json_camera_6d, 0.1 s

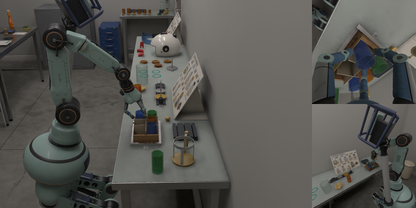R -87 52 1665, 32 82 48, 93 -38 3, 60, tips 0 -38 146, 33 19 146, -34 19 146. Base. Camera 878, -1 -89 -45
{"arm": {"position": [-0.087, 0.052, 1.665], "rotation": [-0.206, -0.431, 0.879, 0.926, -0.376, 0.033], "gripper": 0.060, "thumb": [0.000, -0.038, 0.146], "index": [0.033, 0.019, 0.146], "middle": [-0.034, 0.019, 0.146]}, "base": [0.000, 0.000, 0.000]}

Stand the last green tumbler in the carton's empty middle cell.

{"arm": {"position": [-0.087, 0.038, 1.658], "rotation": [-0.206, -0.431, 0.879, 0.926, -0.376, 0.032], "gripper": 0.062, "thumb": [0.000, -0.039, 0.147], "index": [0.034, 0.020, 0.147], "middle": [-0.034, 0.020, 0.147]}, "base": [0.000, 0.000, 0.000]}
